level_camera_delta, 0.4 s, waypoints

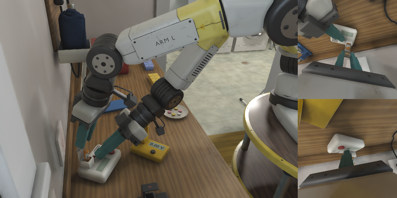R -129 510 543, -73 60 -33, 41 0 -91, 0. L -163 433 514, -31 94 10, -31 0 -95, 22. Camera 1410, 1 51 86, 100 -2 0

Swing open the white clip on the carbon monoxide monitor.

R505522503503500495500 L478499508500501502515
